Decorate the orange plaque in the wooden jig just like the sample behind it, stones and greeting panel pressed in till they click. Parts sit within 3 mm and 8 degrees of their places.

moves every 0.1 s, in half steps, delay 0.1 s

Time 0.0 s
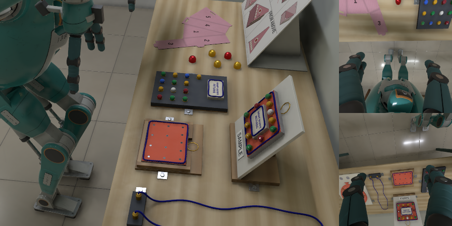C542 R462619415500600501515499599126t500425646i512574647m488574647e397589393 L482631522500600500486500401126t500575645i512426647m488426647e496592592

hold
B500499500
B501496500
B502491500
B503487500
B504483500
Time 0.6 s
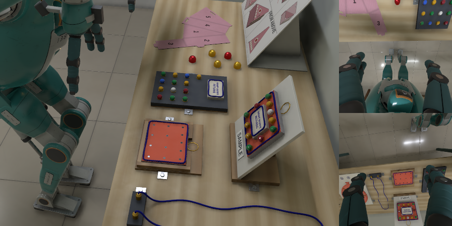C542 R462619414500600500515500599126t500425646i512574647m488574647e397589391 L482631521500600500486500401126t500575645i512426647m488426647e496592590

B505480500
B506476500
B506473500
B507470501
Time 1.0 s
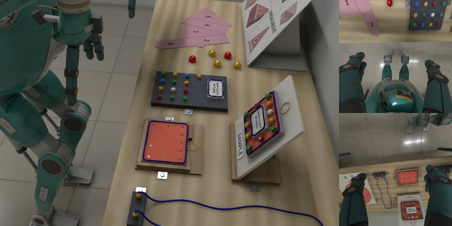C542 R463619403500600500515500599126t500425646i512574647m488574647e398589379 L483631510500600500486500401126t500575645i512426647m488426647e497592579

B507467501
B508465500
B508464500
B509464500
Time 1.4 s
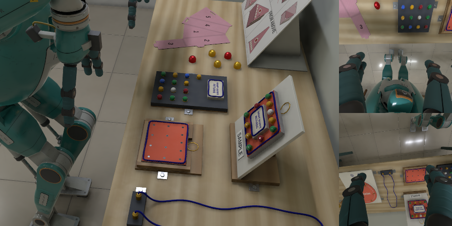C542 R464619388500600501515499599126t500425646i512574647m488574647e400589363 L484631495500600500486500401126t500575645i512426647m488426647e499592563

B509463500
B509462500
B508462500
B508463500
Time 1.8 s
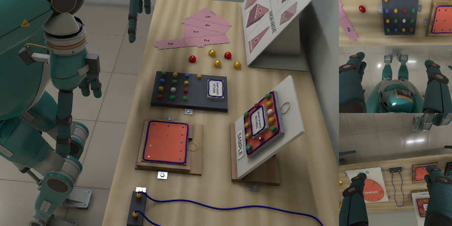C542 R466619371500600501515499599126t500425646i512574647m488574647e401589346 L485631478500600500486500401126t500575645i512426647m488426647e500592546

B508465501
B508467501
B508469500
B507471500
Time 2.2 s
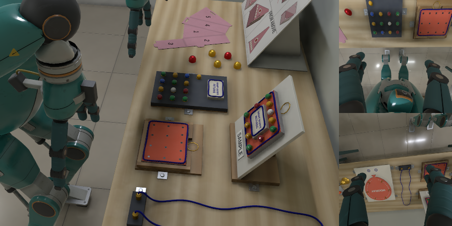C542 R467619357500600501514499599126t500425646i512574647m488574647e402589335 L486631465500600500486500401126t500575645i512426647m488426647e501592535

B506474500
B505478500
B504481500
B503485500
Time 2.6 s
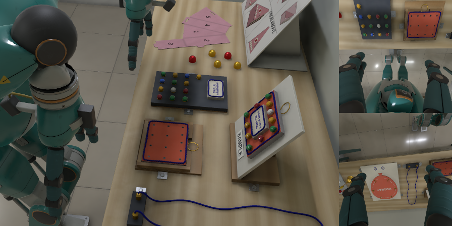C542 R468619344500600501514499599126t500425646i512574647m488574647e403589321 L487631452500600500486500401126t500575645i512426647m488426647e502592521

B503489500
B502493500
hold
hold
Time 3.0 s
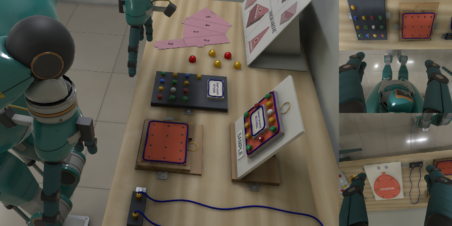C542 R469619340500600501514499599126t500425646i512574647m488574647e404589318 L488631447500600500486500401126t500575645i512426647m488426647e502592518

hold
L500500502500506500500t500492500i500509500m500509500
L502502502500510500500t500488500i500512500m500512500e499492506
L506502503500512500500t500489500i500511500m500511500e493482511
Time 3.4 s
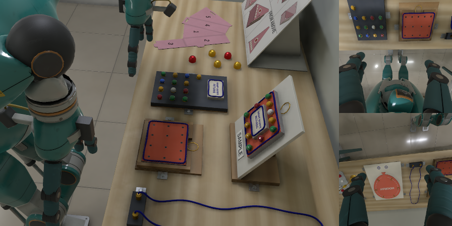C542 R469619340500600501514499599126t500425646i512574647m488574647e404589318 L488631448500600500485500401126t500573646i512428647m488428647e502592518

L507504505500512500500t500491499i500511499m500511499
L509506507500512500500t500493500i500511500m500511500
L513508508500512500500t500494500i500511500m500511500
L513510510500512500500t500494500i500512500m500512500
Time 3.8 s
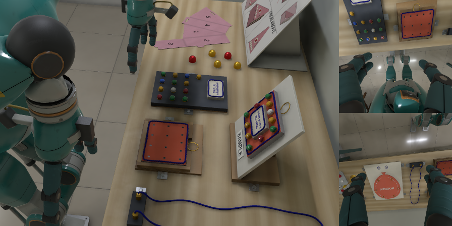C542 R469619340500600501514499599126t500425646i512574647m488574647e404589318 L490632449500600500474500403097t500559646i512445647m488445647e502592520

L514514512500512500500t500493500i500512500m500512500
L516518512500510500500t500493500i500512500m500512500
L515520510500510500500t500492500i500512500m500512500
L515522510500512500500t500491500i500512500m500512500
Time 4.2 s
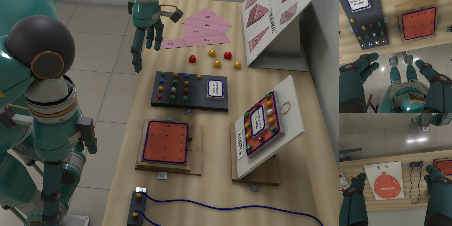C542 R469619340500600501514499599126t500425646i512574647m488574647e404589318 L492635451500600500467500406078t500552646i512457647m488457647e502594523

L516524512500512500500t500491500i500512500m500512500
L516524512500512500500t500491500i500512500m500512500
L516524512500512500500t500490500i500512500m500512500
L516524512500512498500t500488500i500512500m500512500
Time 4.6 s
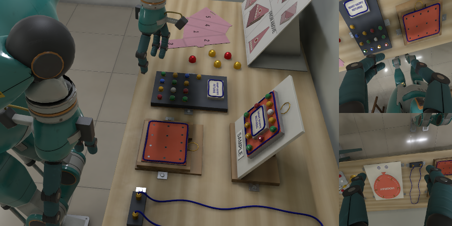C542 R469619340500600501514499599126t500425646i512574647m488574647e404589318 L496641454500600500458500409051t500541646i512473647m488473647e502599527

L516526512500512500500t500488500i500505500m500505500
L515526510500512500500t500488500i500506500m500506500
L515526510500512500500t500487500
L516526512500512500500t500495499i500505499m500505499e498510514
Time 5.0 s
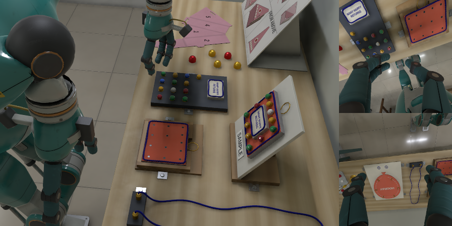C542 R469619340500600501514499599126t500425646i512574647m488574647e404589318 L500646457500600500449500414028t500527646i512481647m488481647e502603530

L516526512500512500500t500481493i500516494m500516494
L516526512500512500500t500496499i500503499m500503499
L515528510500512500500t500485494i500510496m500510496
L513530510500512500500t500504503i500492503m500492503
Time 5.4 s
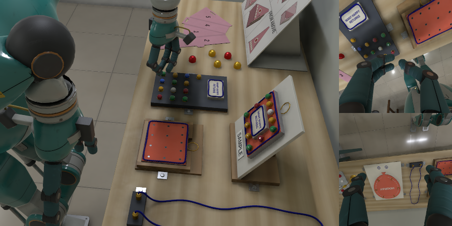C542 R469619340500600501514499599126t500425646i512574647m488574647e404590318 L503651459500600500443500418005t500513642i512491644m488491644e502605532

L511528511500512498500
L511528509500512498500
L509528505500512500500
L506528503498512500500
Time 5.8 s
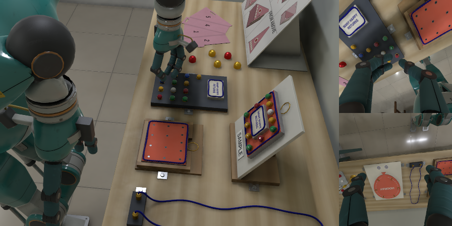C542 R469619340500600501514499599126t500425646i512574647m488574647e404589318 L506659461500600500434500424015t500516645i512485646m488485646e502609535

L502526502498512500500
L500520502500512500500
L500516500500512500500
L500512500500512500500
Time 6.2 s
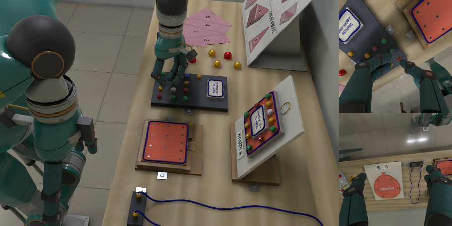C542 R469619340500600501514499599126t500425646i512574647m488574647e404589318 L506664462500600500428500431016t500517645i512484647m488484647e501612536

L500508500500510500500
L500502500500506500500
L500500500
hold
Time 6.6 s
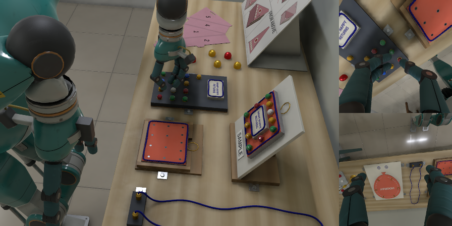C542 R469619340500600501514499599126t500425646i512574647m488574647e404589318 L506665462500600500424500435016t500517645i512484647m488484647e501613536

hold
L512524499
L520546498
L514546498
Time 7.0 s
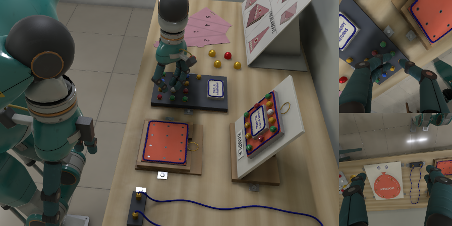C542 R469619340500600501514499599126t500425646i512574647m488574647e404589318 L508669462500600500424500435016t500517645i512484647m488484647e501614536

L504532500
L500522500
L500516500
L502510500
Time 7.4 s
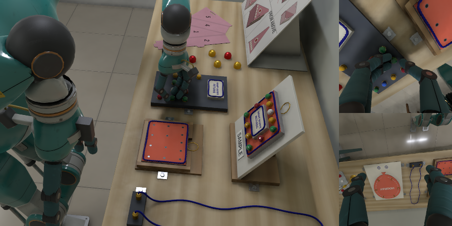C542 R469619340500600501514499599126t500425646i512574647m488574647e404589318 L509675462500600500424500435016t500517645i512484647m488484647e501618535

hold
hold
L500504500
L500506500
Li500499500
Lt500501500m500499500
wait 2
Lt500497501i500503501m500503501
Li500504501
Lt500496500m500504500
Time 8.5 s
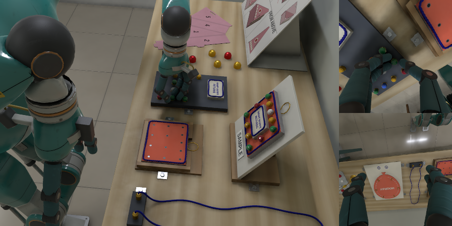C542 R469619340500600501514499599126t500425646i512574647m488574647e404589318 L509676462500600500424500435016t500517645i512484646m488484646e501619535

Lt500494500i500506500m500506500
Lt500494500i500506500m500506500
Lt500497500i500506500m500502500
Lt500500499i500506499m500500499
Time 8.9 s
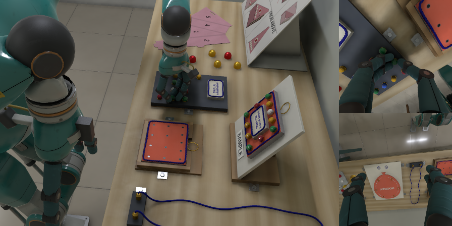C542 R469619340500600501514499599126t500425646i512574647m488574647e404589318 L509676461500600500424500435007t500513646i512489647m488488647e501619535

Lt500496499i500502499m500504499
Lt500496499m500504499
Li500499499
Li500499500
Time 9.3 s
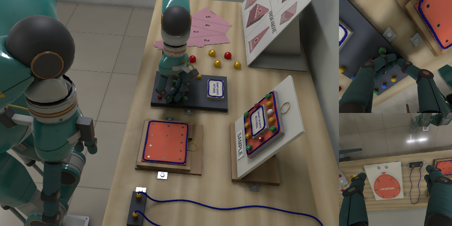C542 R469619340500600501514499599126t500425646i512574647m488574647e404589318 L509676461500600500424500435005t500512646i512493646m488487647e501619535

hold
hold
L498502502
L498496502
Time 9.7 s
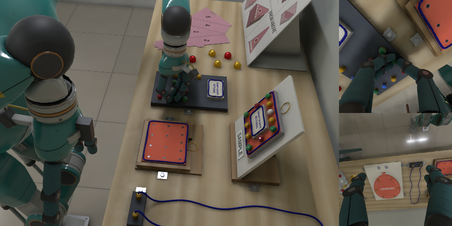C542 R469619340500600501514499599126t500425646i512574647m488574647e404590318 L509676461500600500424500435004t500512646i512492646m488487647e501619535

L500486502
L502478500i500501500
L500472500
L500468500
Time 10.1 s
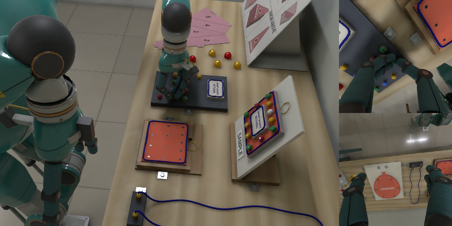C542 R469619340500600501514499599126t500425646i512574647m488574647e404590318 L509673462500600500424500435004t500511646i512492646m488487647e501618535

L500480500
L500494500
hold
hold
L494496481
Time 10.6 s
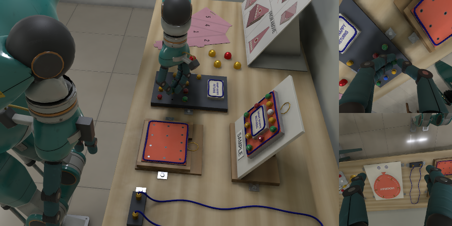C542 R469619340500600501514499599126t500425646i512574647m488574647e404589318 L509669462500600500424500435004t500511646i512492646m488487647e501615535

L489494457e511492460
L482496434
L475500416
L472500409
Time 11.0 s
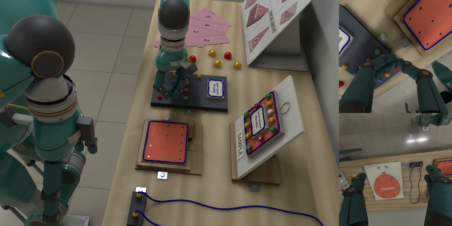C542 R469619340500600501514499599126t500425646i512574647m488574647e404589318 L507668453500600500424500435004t500511646i512492646m488487647e504614527

L474500408
L474500408
L474500408
L474500408
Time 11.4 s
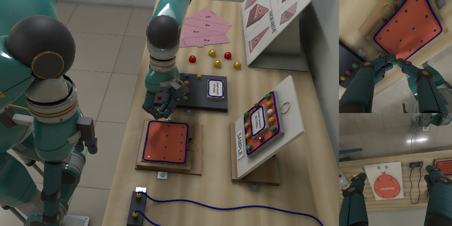C542 R469619340500600501514499599126t500425646i512574647m488574647e404589318 L501668430499600500424500435004t500511646i512493646m488487647e505615501

L475500412500500498500
L476500424
L480500438
L489504457
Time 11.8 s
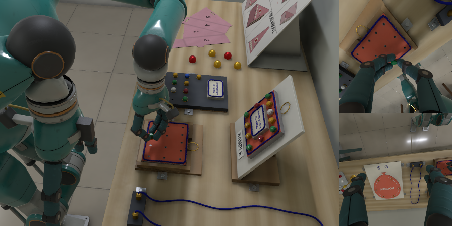C542 R469619340500600501514499599126t500425646i512574647m488574647e404589318 L495668413500600501424500435004t500511646i512493646m488487647e501614484

L493510475
L497518488
L500522498
L500514500
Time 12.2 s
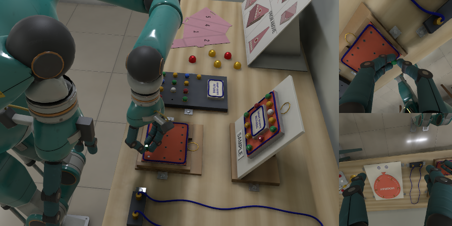C542 R469619340500600501514499599126t500425646i512574647m488574647e404589318 L494670408500600500424500435004t500511646i512493646m488487647e500615481

hold
hold
L504504500
L508506499
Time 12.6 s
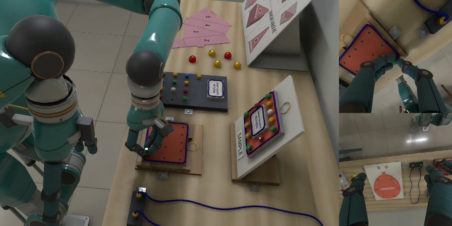C542 R469619340500600501514499599126t500425646i512574647m488574647e404589318 L494672407500600500424500435004t500511646i512493646m488487647e500616481

L506504499
hold
hold
L500502498
L502504498
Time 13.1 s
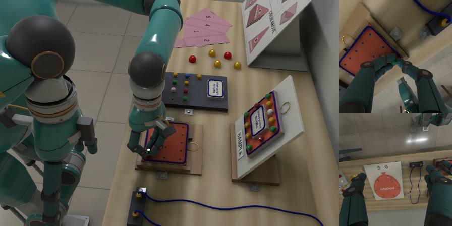C542 R469619340500600501514499599126t500425646i512574647m488574647e404589318 L495673407500600500424500435004t500511646i512493646m488487647e500617481

L502510500
L500514500
L498510500
hold
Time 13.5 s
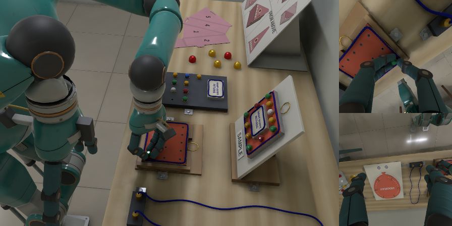C542 R469619340500600501514499599126t500425646i512574647m488574647e404589318 L495675407500600500424500435003t500511646i512492647m488487647e499618481

hold
Li500499500
Lt500499500i500499500m500501500
Lt500501500m500499500
Lt500503500i500498500m500498500
Lt500504500i500497500m500497500
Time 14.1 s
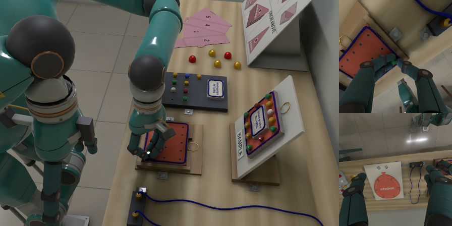C542 R469619340500600501514499599126t500425646i512574647m488574647e404589318 L495675407500600500424500435004t500510646i512492647m488487648e499618481

Lt500506500i500495500m500495500
Lt500508501i500491500m500495499
Lt500508501i500494500m500498499
Lt500508501m500501499
